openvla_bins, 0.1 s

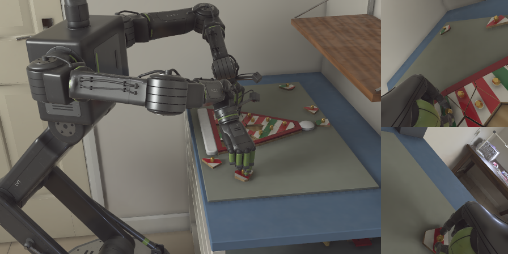R 148 117 1389, 4 90 44, 42 39 -82, 6, tips 15 31 124, 16 61 126, 7 44 74, -10 40 66, -22 39 60. L 159 -46 1701, 4 90 44, -33 42 -84, 2, tips 16 -34 124, 16 -57 126, 6 -45 63, -10 -43 56, -22 -42 51. Base. Camera 757, -4 -90 -44

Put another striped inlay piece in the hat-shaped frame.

128 128 128 128 128 128 0 128 129 128 128 126 128 128 128 128 128 128 128 128 128 128 128 125 126 128 128 128 17 128 130 128 128 126 128 128 128 128 128 128 128 128 128 128 128 128 128
